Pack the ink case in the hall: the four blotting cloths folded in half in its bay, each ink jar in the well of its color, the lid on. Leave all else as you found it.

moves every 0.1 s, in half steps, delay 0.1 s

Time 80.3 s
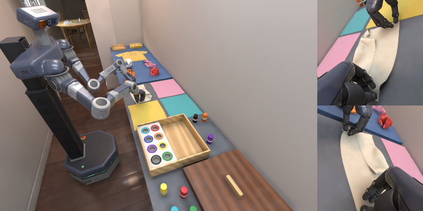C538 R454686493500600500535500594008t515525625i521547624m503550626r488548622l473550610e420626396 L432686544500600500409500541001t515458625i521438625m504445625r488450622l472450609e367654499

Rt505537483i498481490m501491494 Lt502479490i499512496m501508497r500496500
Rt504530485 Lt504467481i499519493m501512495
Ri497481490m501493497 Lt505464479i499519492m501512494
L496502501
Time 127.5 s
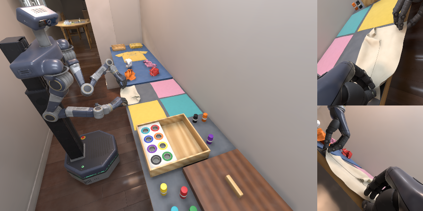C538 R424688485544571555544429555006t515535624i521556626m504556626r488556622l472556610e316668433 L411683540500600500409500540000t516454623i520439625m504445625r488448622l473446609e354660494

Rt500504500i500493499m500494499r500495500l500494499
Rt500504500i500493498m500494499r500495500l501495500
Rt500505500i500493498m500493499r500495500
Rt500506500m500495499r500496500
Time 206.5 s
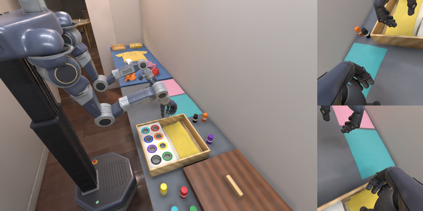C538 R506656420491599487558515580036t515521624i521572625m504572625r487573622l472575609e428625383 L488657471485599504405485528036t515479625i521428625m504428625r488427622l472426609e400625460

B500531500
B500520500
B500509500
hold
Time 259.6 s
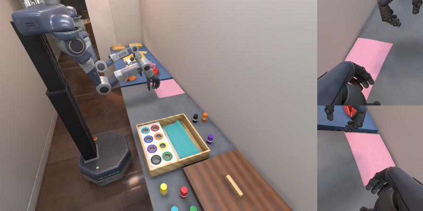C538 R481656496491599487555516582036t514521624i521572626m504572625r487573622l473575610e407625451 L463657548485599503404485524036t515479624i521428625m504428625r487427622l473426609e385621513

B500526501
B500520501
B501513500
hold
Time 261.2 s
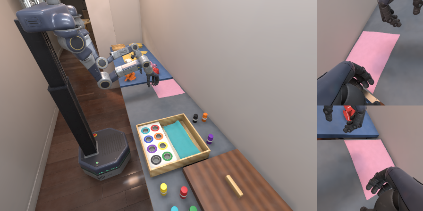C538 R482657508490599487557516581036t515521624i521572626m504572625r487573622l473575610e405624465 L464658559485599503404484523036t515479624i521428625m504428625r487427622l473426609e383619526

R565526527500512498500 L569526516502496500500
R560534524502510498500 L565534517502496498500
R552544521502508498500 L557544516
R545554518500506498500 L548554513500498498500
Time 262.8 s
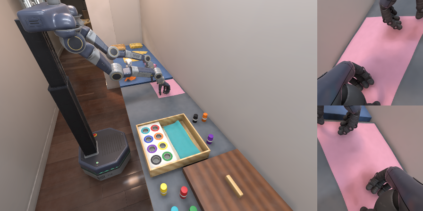C538 R504684517490599488565516574036t515521624i521572626m504572625r487573622l473575610e424612473 L488684565484599503403484519036t515479624i521428625m504428625r487427622l473426609e403605543

hold
hold
R489500495 L487500496
R480500491i499501499 L479500493
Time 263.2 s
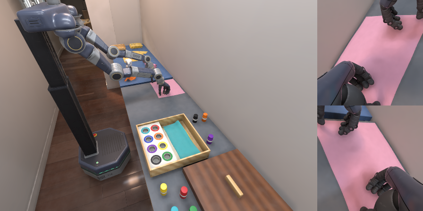C538 R504685517490599488565516574036t515521624i521572626m504572625r487573622l473575610e425612473 L488685565485599503403485519036t515479624i521428625m504428625r487427622l473426609e404604544

R470502486 L468502486
R462500485 L461502481e473526464
R457500484 L457502480
R459500484i501498500 L457500482500500502500
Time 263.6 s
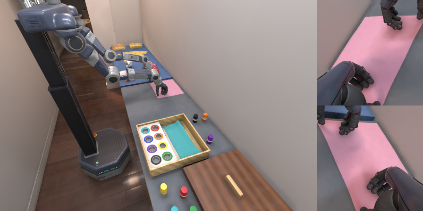C538 R498685514490599488565515574037t514521624i520574625m504572625r487573622l473575610e418617471 L482685563485599503403485519037t515479624i521427625m504428625r487427622l473426609e398610537

R461500483 L457500484i501502500
R461500483 L459502484
R461500483 L461502483
R462500485 L459500482
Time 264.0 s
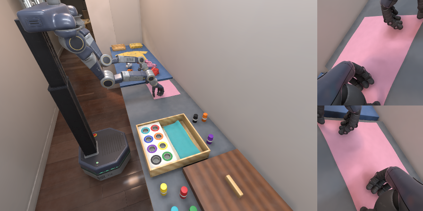C538 R490685510490599488565515574036t514521624i521573625m504572625r487573622l473575610e410622467 L473685560485599503403485519036t515479624i521427625m504428625r487427622l473426609e390616531

R461500483i500498501 L459500484
R461500483 L459502484
R461500483 L461502483
R461502483 L461500483
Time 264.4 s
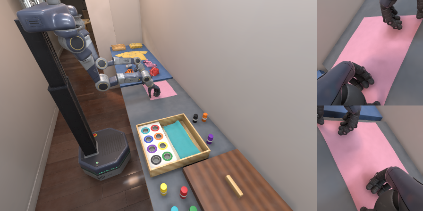C538 R482685507490599488565515574036t514521624i521573626m504572625r487573622l473575610e402626461 L465685556485599503403485519036t515479624i521427625m504428625r487427622l473426609e381621528

R461502483i500498499 L459500484i500502500
R459502484 L459502484
R459502484i500498499 L461502483
R461500483 L461500483
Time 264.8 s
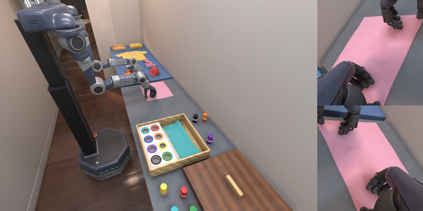C538 R474685504490599488565515574036t514521624i521572625m504572625r487573622l473575610e395628455 L457685553485599503403485519036t515479624i521428625m504428625r487427622l473426609e371625527

R461500483 L461500483
R463500485 L461500483i499501500
R463500485 L461500483
R461500483 L461500483
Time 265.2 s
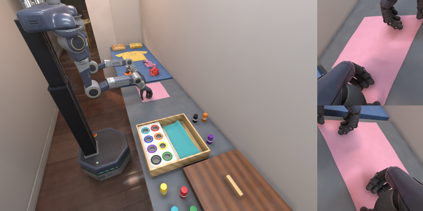C538 R465685500490599488565516574036t514521624i521572625m504572625r487573622l473575610e388629446 L448685549485599503403485519036t515479624i520428626m504428625r487427622l473426609e358628530

R461500483i500499500 L461502483i500501500
R462500485 L461502483
R463500485 L461502483i501501500
R463500483 L459502484
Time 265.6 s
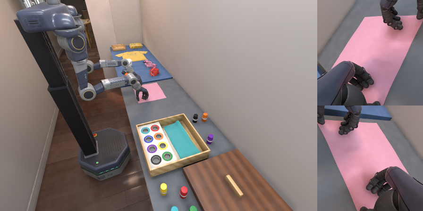C538 R457685497490599488565515574036t514521624i521572625m504572625r487573622l473575610e383629438 L440685545485599503403485519036t515479624i520427626m504428625r487427622l473426609e348629535

R461500483 L459502484
R461500483i500499500 L461502483
R461500483i500500501 L461502483
R462500485e486490460 L461502483i500502499
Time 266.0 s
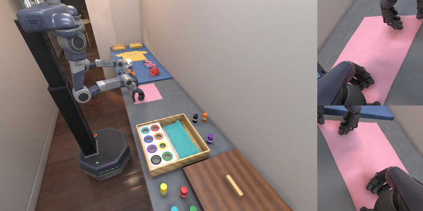C538 R450685493490599488565516574036t514521624i521572625m504572625r487573622l473575610e379628432 L433685542485599503403485519036t515479624i521427626m504428625r487427622l473426609e340629540

R461500483i500499500 L459502484e464490542
R461502483 L461502483
R461502483 L461500483
R461502483 L461500483
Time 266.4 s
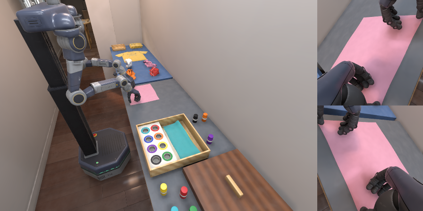C538 R442685490490599488565515574036t514521624i521573626m504572625r487573622l473575610e376626424 L425685539485599503403485519036t515479624i521429625m504427625r487427622l473426609e332627549

R461502483i501498499 L461500483i500499500
R463502483 L463500485m500501500
R470500486 L470500488
R478500491i500498500 L478500489
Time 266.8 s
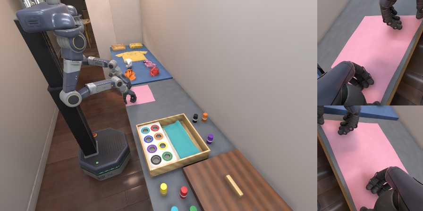C538 R434685487490599488565516574036t514521624i522572625m504572625r487573622l473575610e372623416 L417685536485599503403485519036t515479624i521428625m504427625r487427622l473426609e325624556

R487500496 L487500494
Ri499500500
Lm500501500
Ri500501500
hold
Lm500501500
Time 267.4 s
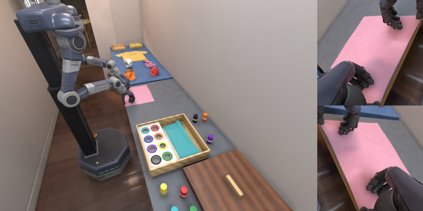C538 R432685486490599488565516574035t514521624i521571625m504572625r487573622l473575610e371622414 L415685535485599503403484519036t515479624i521428625m504427625r487427622l473426609e323623557

R500500500i500501500
hold
R500502500i500502501
Rm499501500
hold
Rm500501500
R498502498i500504500
R493502497 L494500499
R489502495 L489500495
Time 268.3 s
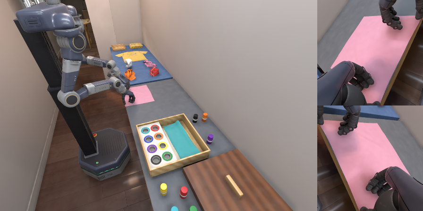C538 R432685486490599488565516575035t514521624i521570625m504573625r487573622l473575610e371622414 L415685535485599503403484519036t515479624i521428625m504427625r487427622l473426609e323623557

R485500494i500504501 L485500494
R481502493 L483500494
R479502493 L481500495
R479504493i501498500 L483500494
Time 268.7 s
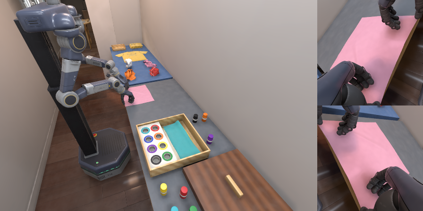C538 R430685485490599488565515574038t514521624i520576626m504573625r487573622l473575610e370621412 L413685534485599503403484519036t515479624i521428625m504427625r487427622l473426609e321622559

R483504494i501496500 L487500496
R487504496 L492500497
Ri501495499
Ri501494499 Lm501502499
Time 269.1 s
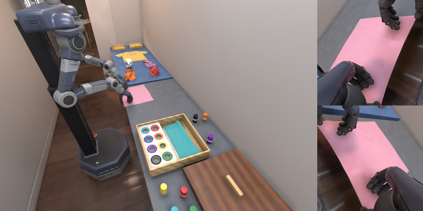C538 R428685485491599489565515574038t514521624i521576626m504573625r487573622l473575610e369620410 L410685533485599503403484519036t515479624i521428625m504427625r487427622l473426609e319621560

hold
Ri500495499
Li500500501m500499501
Ri500497500
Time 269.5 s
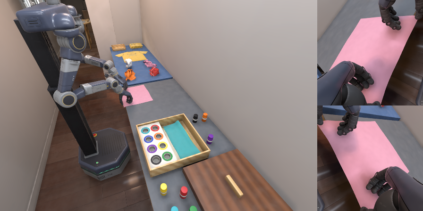C538 R427685485490599488565515574036t514521624i522572625m504573625r487573622l473575610e369620410 L410685533485599503403484519035t515479624i521428625m505429624r487427622l473426609e319621560

R498500498500500500500 Lm499498501l500499500
R497498496504500497500i500502501 L498498500499500496500
R495496497507500495500i500503500r500501500l500501500 L496496501499500490500i500499500r500499500e486488518
R491496495513500490500i499503500 L492496499498500484500
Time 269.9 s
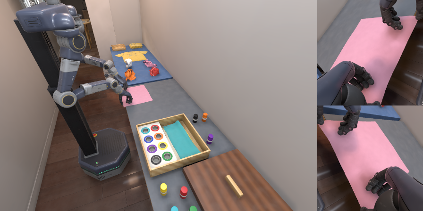C538 R427685484491599489565514575035t514521624i521570625m504573625r487573622l473575610e368619409 L410685533486599503403485519036t515479624i521428626m504427626r487427622l473425609e319620561

R489498494516500486500 L486498498497500478500
R487500492518500483500i500501500 L484502498495500477500
R485504492520500483500 L483504496494500475500
R487506494520500483500 L488506498496500474500
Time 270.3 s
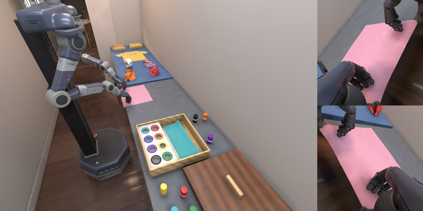C538 R426685484500600500566500575037t514521624i521573625m504573625r487574622l473575610e363614403 L408685533500600500402500519037t515479624i521427626m504427626r487426622l473425609e312615565

R493508495520500483500 L492506497495500477500
R495508497520500485500 L494508499495500477500
R495508497518500485500 L494508501495500477500
R495506497518500483500 L494506499494500475500
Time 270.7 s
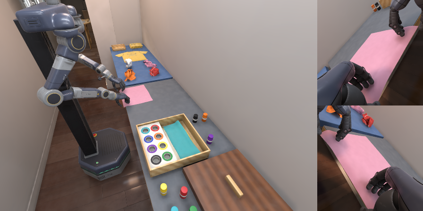C538 R424686483513598515564481574037t514521624i521573625m504573625r487574622l473575610e359609400 L407686533519598497404519519037t515479624i521427626m504427626r487426622l473425609e304611562

R495506497518500483500 L494508499496500474500
R497508496520500483500 L496508501497500476500
R497508496520500483500 L498506500495500477500
R498508498520500485500 L498508500495500477500
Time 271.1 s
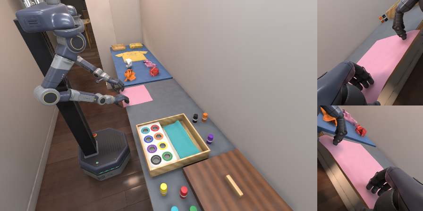C538 R424688483525593528561463570037t514521624i521573625m504573625r487574622l473575610e356608400 L407688532537593493409537518037t515479624i521427626m504427626r487426622l473425609e300610556

R500508500518500485500 L498508500495500477500
R500506500518500483500 L498508502494500475500
R500506500520500483500 L498508502494500475500
R500508498520500485500 L500508502497500476500
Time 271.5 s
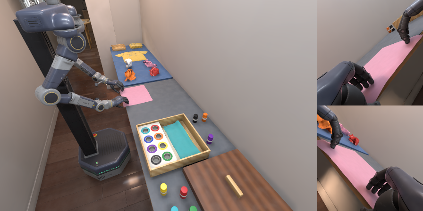C538 R424689483537583542554444562037t514521624i521573625m504573625r487574622l473575610e356610402 L407689533555583489419556516037t515479624i521427626m504427626r487426622l473425609e301612551

R502508500518500485500 L502506502497500476500
R502506500514500488500 L502506502495500480500
R502504500511500490500 L500506502496500486500
R502504500507500493500 L500502502499500492500
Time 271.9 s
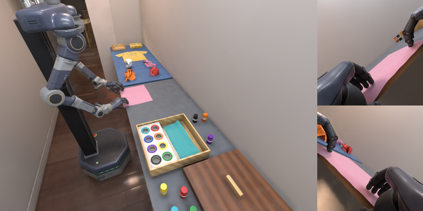C538 R424690483545573551548432555037t514521624i521573625m504573625r487574622l473575610e358613405 L407690533567573487428568514037t515479624i521427626m504427626r487426622l473425609e304615549

hold
hold
hold
hold
hold
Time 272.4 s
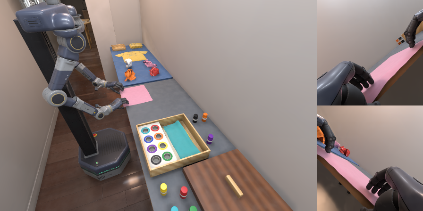C538 R425690483547570554546429553037t514521624i521573625m504573625r487574622l473575610e359614406 L408690533569571487430571514037t515479624i521427626m504427626r487426622l473425609e305615549

L502502500
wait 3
L502500500t500503500i500498500m500497500r500498500l500497500
R502498502 L504502501
R507498503 L507502503
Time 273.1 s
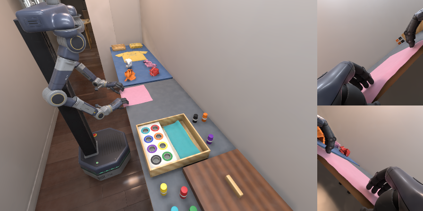C538 R425690483547570554546429553037t514521624i521573625m504573625r487574622l473575610e359614406 L408690533569571487430570514038t515479624i521426626m504426626r487426622l473424609e305616549

R509500505 L509500505
R511500505 L509500505
R511500505i500499500r500499500l500499500 L508500503t500499500i500501500m500501500r500504500l499504500
L505498503t501494499i500504499m500502499l499503500
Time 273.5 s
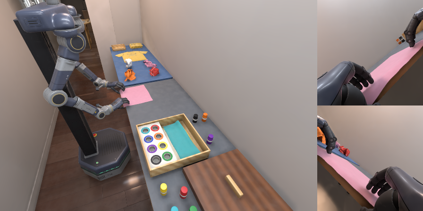C538 R427690484547570553546429553037t514521624i521573625m504573625r487574622l473575610e360614406 L410691534569571487430571514042t515482624i521425626m504424626r487424622l473422609e307616549

R500498500t501503500i500496500m500497500r500496500l500498500 L498496502t500496500i500504500m500504500
R497498496t501507499m500499500l500497500 L494494501t500496500i500503500m500502500r500504500l500505500
R495496497t500503500m500497500l500498500 L494494501t501487497i500507499m500504499r500504500
R495496497t500503500i500496500m500496500r500496500l500496500 L496494501t500496500i500505500m500506500r500504500l500505500
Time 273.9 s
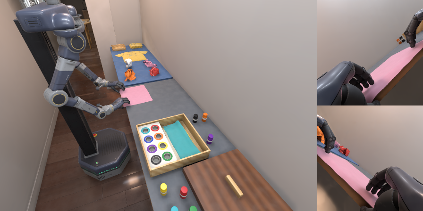C538 R427690484547570553546429553030t515525624i521570625m504571625r487570622l473573610e360614406 L410690534569571487430570514033t515477624i521429625m504427625r487430622l472427609e306616549

R497496496t500507498i500495499m500498499r500495500l500494500 L496494501t500498501i500504500m500505500r500505500l500505500
R497498496t500502500i500497500m500498500r500497500l500498500 L494496501t499502502i500503501m500504501
R495498497t500503500i500496500m500496500r500495500l500495500 L494496501t500498501i500505500m500505500r500506500l500505500
R495498497m500497501r500495500l500495500 L496496501t500495500i500505500m500505500l500504500
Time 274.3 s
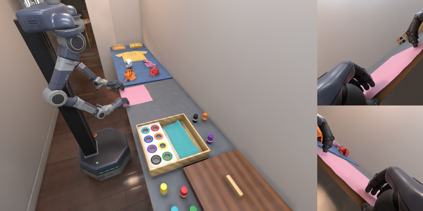C538 R427689483547570554546429553022t515529624i521565625m504568625r487566622l473569610e359614406 L409689535569571487430570514023t515472625i521435626m504433626r487435622l472433609e305615549

R497498496t500502500i500496500m500496500r500495500l500494500 L496498501t500492498i500504499m500503499r500505500l500506500
R497498496t500503500i500496500m500495500r500496500l500495499 L496498501t502478492i500511496m500506497r500505500l500506500
R497496496i500496500m500495500r500495500l500495500 L496498501t504468485i499518493m501509496
R497496496t500503500i500495500m500495500 L496498501t504471485i499517493m501509497r500503500
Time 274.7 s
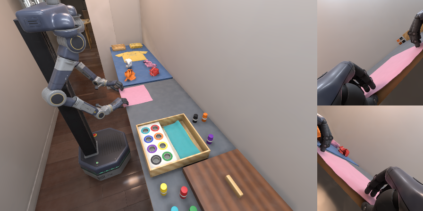C538 R426689483547570553546429553015t515531624i521561625m504562625r487560622l473561609e359613405 L408688535569571487430571514002t516458621i521442624m504440624r487442622l472440609e304615550

R497496496t500503500i500495500m500495500r500495500l500495500 L494498501t502479490i499515495m500505499
R498496498t500503500i500495500m500495500r500495500l500494500 Lt502484492r500502500l500501500
R498496500t500503500i500495500m500495500r500495500l500494500 Lt502482491i500517494m500504499r500502500l500502500
R498498500t500503500i500495500m500495500r500494500l500494500 L496504503t502480490i499519493m500505499r500503500l500503500
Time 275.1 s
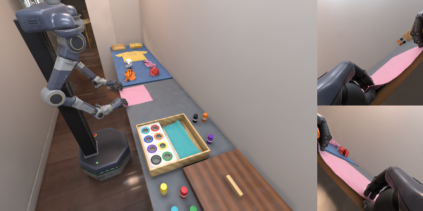C538 R425688482547570554546429553007t515534624i521556626m504557625r487554622l473556609e359612404 L408687535570571487431571514000t516454620i520441625m504444623r487444622l472441609e303614550

Rt500504501i500494500m500495500r500494500l500495500 Lt503479489m500505498l500503500
Ri500494499m500495500 Lt503478488i498520492m500506498r500502500l500503500
Rt500505500i500494498m500494499 Lt504476487i500522491m501506498r500502500
Rt500508500m500494499r501498499 Lm501506498
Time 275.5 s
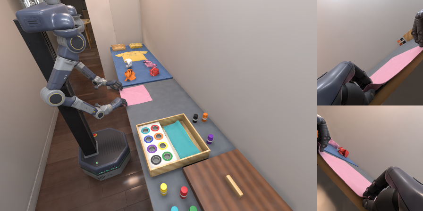C538 R425687482547570554546429553000t515537625i522550626m504553627r487548622l473550610e358612404 L407687535570570487431571514000t515453620i518441625m503446623r487447622l472445609e303614550

Rt500508499m500497499 Lt504476486i500523490m501507497l500501500
Rt502519493i498491496m501493496 Lt502477487i493520492r500502500l500502500
Rt504532484i497483492m501488493 Li493520491
Rt505541477i497477489m501485492 Lt505478487i500523490
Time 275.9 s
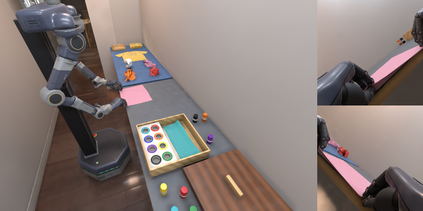C538 R425687482547570554546429553000t515539626i521550625m504553627r488547622l473549610e358612404 L407688535569571487431571514000t514450620i517441626m504447623r487449622l472447609e303614550

Ri497478489 Li501525489m501507497
Lt502477487l500501500
R498504498498500502500
R498498500 L500496502r500501500
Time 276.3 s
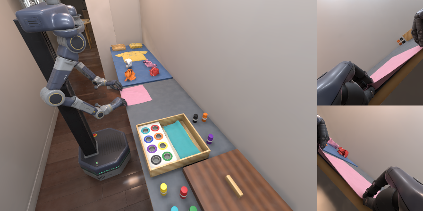C538 R426687482547570554546428553000t515541625i522549625m509552627r488547621l473549610e358612404 L407688535569571487431571514000t516450620i521441626m504447623r487450622l472448609e303614550

R498490500498500502500 L502486500
R502476502496500503500 L504472499500500502500
R507462503497500505500 L508460501501500504500t502484491i499522491m500506498
R513454504495500505500 L512456502501500506500t501491496i499517494m500504499
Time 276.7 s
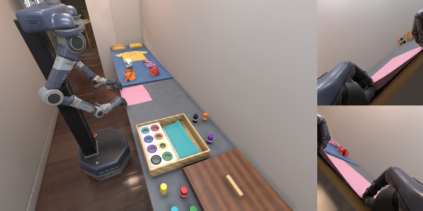C538 R426685482546572552547430554000t515541625i522549625m509552627r488547621l473549610e357611403 L408685535569572487430570514000t516449620i521441627m504446624r487451622l473449609e301613550

R515454506495500505500 L515456504501500508500t499495498i496514495m500503499
R517456508495500505500 L519456505501500508500l500501500
R521458507493498505500 L523456507501502508500r500501500
R525458508493498505500 L523458507501502508500
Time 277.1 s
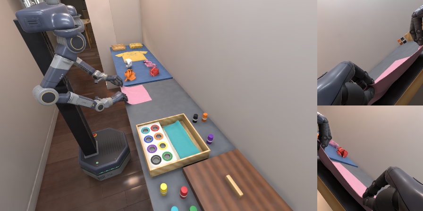C538 R429675484543575550550434557000t515541625i522549625m509552627r488547621l473549610e355606398 L411675536565575487426566514000t515450620i522443626m503447624r487451622l472449609e298609553

R526460510493498505500 L525460508503502508500
R523466509495500505500 L525466508503500508500
R519474507495500505500 L519474507501500508500
R513484504 L513484506
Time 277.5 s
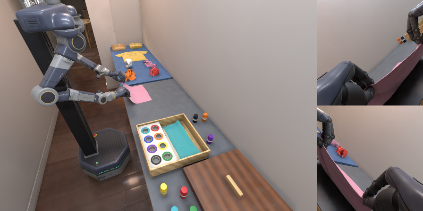C538 R434666486539580546552440561000t515541625i522549625m509552627r488547621l473549610e358604394 L417666537559580488422560516000t515450620i522443626m503447624r487452622l473450609e299607561

hold
R500498500500500500500
hold
hold
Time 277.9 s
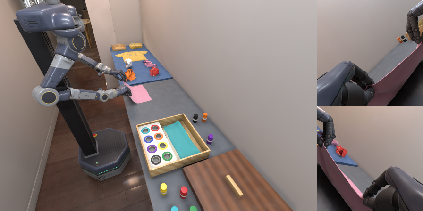C538 R436665486538581545552441562000t515541625i522549625m509552627r488547621l473549610e359604394 L418665538558581488421559517000t515450620i522443626m503447624r487452622l473450609e299607562

hold
hold
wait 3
Le502498512
Le505494521
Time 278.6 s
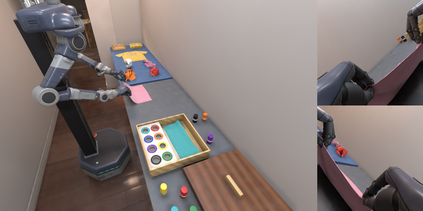C538 R435665486538581545552441562000t515541625i522549625m509552627r488547621l473549610e359605394 L418665538558581488421559516000t515450620i522443626m503447624r487452622l473450609e299607563

Le506494525
Le508494525
Le508494527
Le510492527
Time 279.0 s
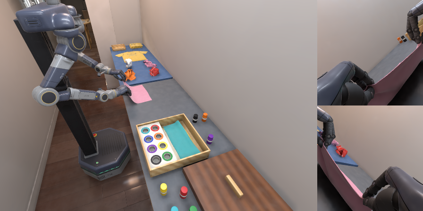C538 R435665486538581545552441562000t515541625i522549625m509552627r488547621l473549610e359604394 L418665538558581488421559516000t515450620i522443626m503447624r487452622l473450609e301606567

Le510492527
Le512492529
Le513492533
Le517492534
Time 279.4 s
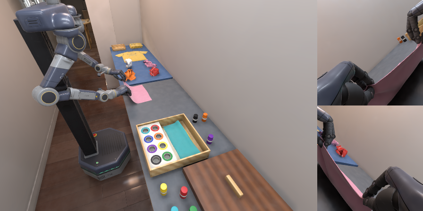C538 R435665486538581545552441562000t515541625i522549625m509552627r488547621l473549610e359604394 L418665538558581488421559517000t515450620i522443626m503447624r487452622l473450609e303605573

Le520490538
Le524488541
Le531486544
Le533484544
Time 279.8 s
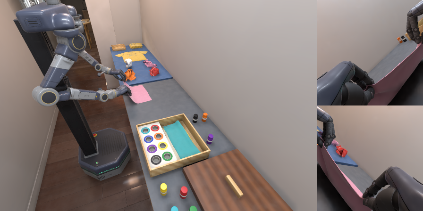C538 R435665486538581545552441562000t515541625i522549625m509552627r488547621l473549610e359605394 L418665538558581488421559517000t515450620i522443626m503447624r487452622l473450609e308602581

Re511498492 Le522490527
Re520498485
R500500498e524496482
Re526494484
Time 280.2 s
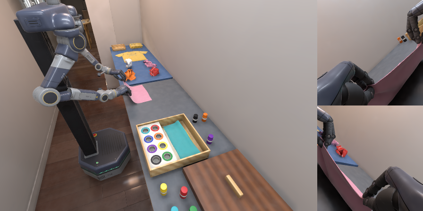C538 R436665486538581545552441562000t515541625i522549625m509552627r488547621l473549610e362604391 L418665538558581488421559516000t515450620i522443626m503447624r487452622l473450609e313601587

Re528494484
Re528496484
Re530496484
Re534494483
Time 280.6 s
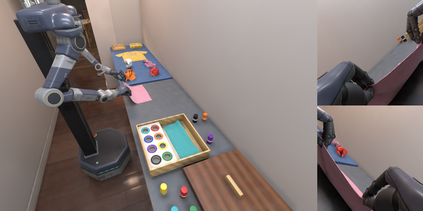C538 R436665486538581545552441562000t515541625i522549625m509552627r488547621l473549610e367603389 L418665538558581488421559516000t515450620i522443626m503447624r487452622l473450609e313601587

Re538492482
Re542492484
Re546490483
R504498499e541492488 L502496500500500502500
